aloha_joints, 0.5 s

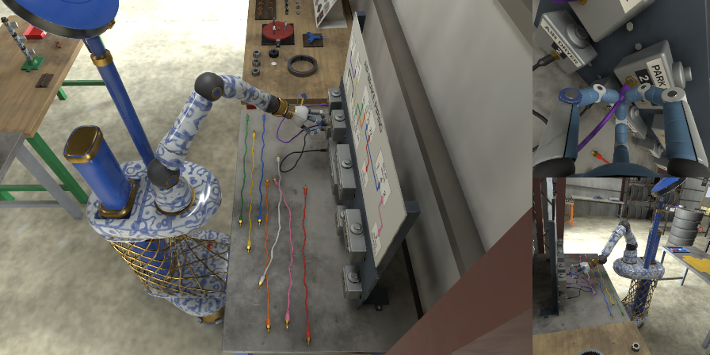R joints -47 42 -6 96 77 -35 13, 647 336 206, 88 0 -47, 24 -86 45, 10, tips 0 -12 133, 13 6 133, -11 6 134. Torso joints 572. Base. Camera 475 -745 1305, -4 59 -81, 100 3 -3
[-0.818, 0.735, -0.102, 1.667, 1.344, -0.619, 0.221, 0.07, 0.000, -0.012, 0.133, 0.013, 0.006, 0.133, -0.011, 0.006, 0.134, 0.572, 0.000, 0.000, 0.000]

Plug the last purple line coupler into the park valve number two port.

[-0.817, 0.736, -0.102, 1.666, 1.344, -0.618, 0.221, 0.00, 0.000, -0.004, 0.128, 0.001, 0.000, 0.126, 0.002, -0.001, 0.125, 0.572, 0.000, 0.000, 0.000]
